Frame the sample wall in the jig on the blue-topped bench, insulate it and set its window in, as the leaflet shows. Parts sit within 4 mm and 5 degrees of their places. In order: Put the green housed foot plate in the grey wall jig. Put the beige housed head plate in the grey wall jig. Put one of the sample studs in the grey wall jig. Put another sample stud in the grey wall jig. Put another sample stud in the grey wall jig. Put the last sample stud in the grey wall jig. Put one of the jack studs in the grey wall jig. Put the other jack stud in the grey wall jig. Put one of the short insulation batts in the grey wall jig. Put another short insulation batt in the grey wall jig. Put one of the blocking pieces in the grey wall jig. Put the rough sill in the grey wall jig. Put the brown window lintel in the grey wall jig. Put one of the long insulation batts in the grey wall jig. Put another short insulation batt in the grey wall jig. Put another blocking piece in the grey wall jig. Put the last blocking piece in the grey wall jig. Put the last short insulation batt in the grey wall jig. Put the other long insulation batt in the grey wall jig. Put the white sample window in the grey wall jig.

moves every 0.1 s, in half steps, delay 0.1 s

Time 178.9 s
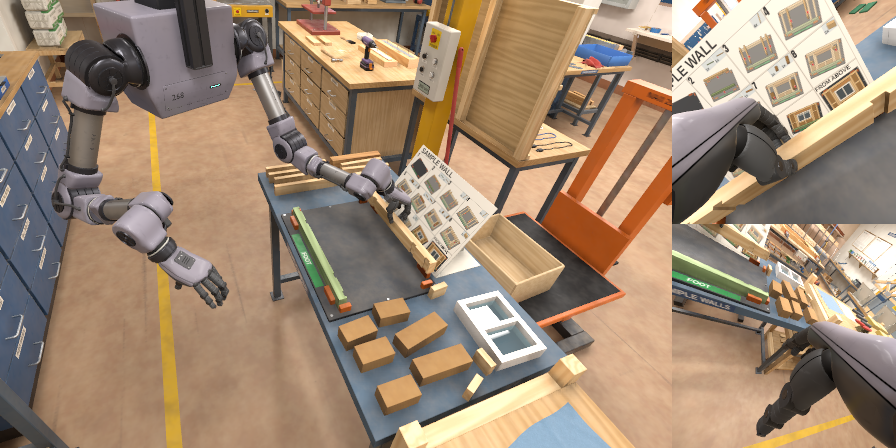C539 R426679405500600500599500484096t515488623i526605624m505606625r484606622l460602603e339651453 L568695502501600497406500465021t515471624i522436625m505436625r488457556l472460551e472647536

L500506500
hold
hold
hold
hold
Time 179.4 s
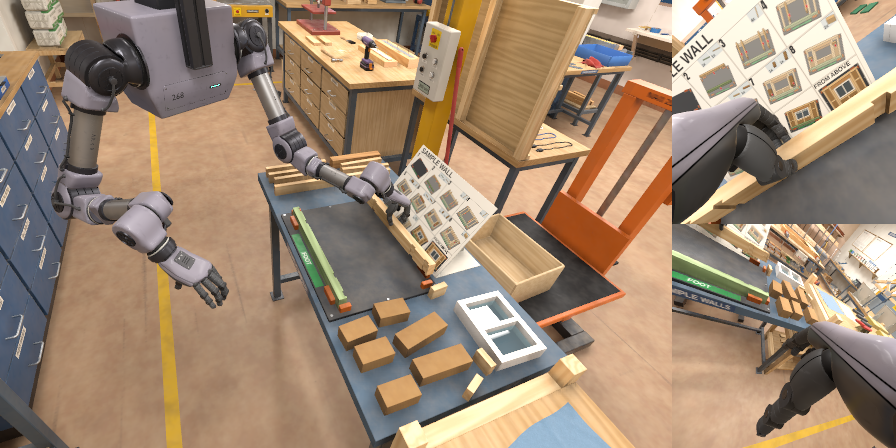C539 R426679405500600500599500484096t515488623i526605624m505606625r484606622l460602603e339651453 L567697502501600497406500465021t515471624i522436625m505436625r488457556l472460551e472647536

L499506503
L499512503499502498500
L499512503
L500510500
L502512499
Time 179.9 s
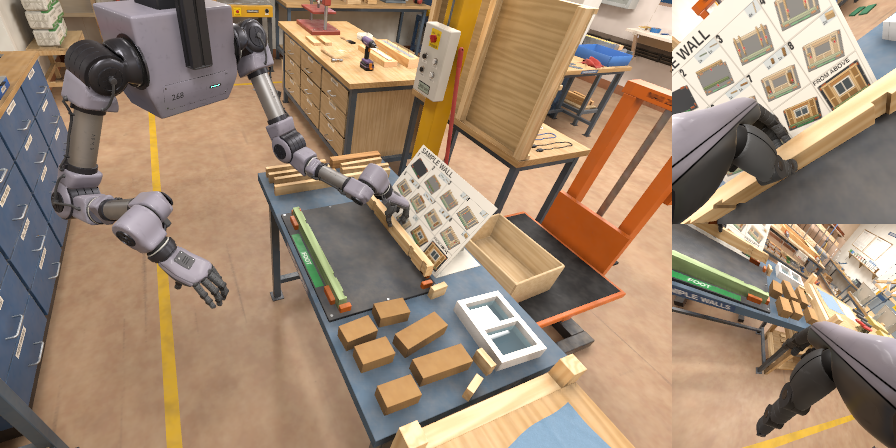C539 R426679405500600500599500484096t515488623i526605624m505606625r484606622l460602603e339651453 L567699503502600497406501465021t515471624i522436625m505436625r488457556l472460551e472648537

L500516500
L499512503
L498508505
L500506504
L501508502t503481494
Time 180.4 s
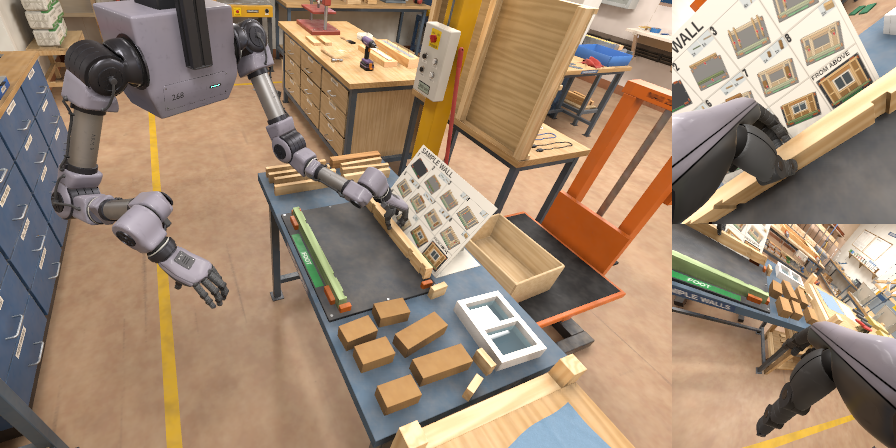C539 R426679405500600500599500484096t515488623i526605624m505606625r484606622l460602603e339651453 L567702503502600496406501466021t515471624i522436625m505436625r488457556l472460551e472648537

L501512502
L500514500
hold
hold
hold
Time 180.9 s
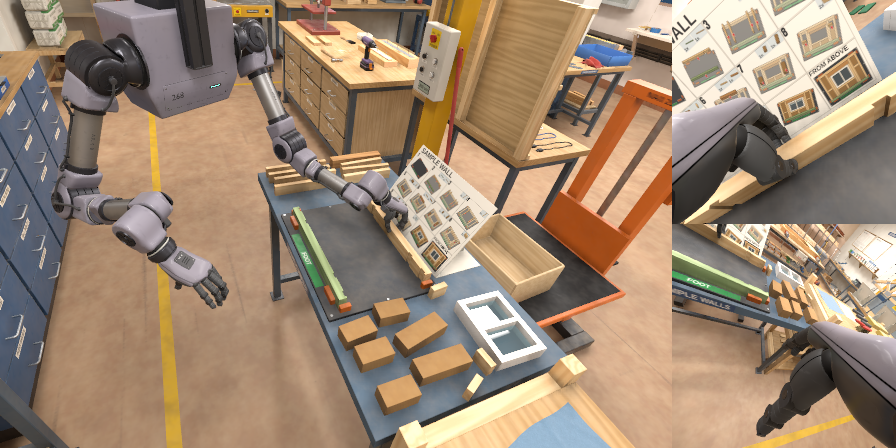C539 R426679405500600500599500484096t515488623i526605624m505606625r484606622l460602603e339651453 L567705503502600497406501466021t516471624i522436625m505436625r488457556l472460551e472647537

L498506501503500501500
L497514499505500502500
L499516498505498502500
L500510500
L505504502
L508500503
